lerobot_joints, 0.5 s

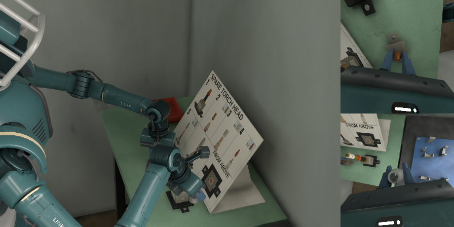R joints 47 46 -40 112 -126 85 24, 524 -206 215, 49 20 -85, 38 -92 0, 26. L joints 54 28 -65 80 -121 90 107, 505 155 37, -1 0 -100, -88 47 1, 24. Torso joints 440. Base. Camera 147 -1245 1239, 22 79 -57, 97 -26 2
{"right_j1.pos": 47.4, "right_j2.pos": 46.0, "right_j3.pos": -39.8, "right_j4.pos": 112.3, "right_j5.pos": -125.7, "right_j6.pos": 85.3, "right_j7.pos": 23.7, "right_grip.pos": 24, "left_j1.pos": 54.0, "left_j2.pos": 27.7, "left_j3.pos": -65.3, "left_j4.pos": 80.1, "left_j5.pos": -121.4, "left_j6.pos": 90.3, "left_j7.pos": 107.4, "left_grip.pos": 22, "t1.pos": 440.3, "forward.pos": 0.0, "left.pos": 0.0, "turn_left.pos": 0.0}

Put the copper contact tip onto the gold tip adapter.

{"right_j1.pos": 47.4, "right_j2.pos": 46.0, "right_j3.pos": -39.8, "right_j4.pos": 112.3, "right_j5.pos": -125.7, "right_j6.pos": 85.3, "right_j7.pos": 23.7, "right_grip.pos": 0, "left_j1.pos": 53.9, "left_j2.pos": 27.9, "left_j3.pos": -65.3, "left_j4.pos": 80.5, "left_j5.pos": -121.4, "left_j6.pos": 90.3, "left_j7.pos": 107.6, "left_grip.pos": 0, "t1.pos": 440.3, "forward.pos": -0.2, "left.pos": 0.2, "turn_left.pos": 0.0}
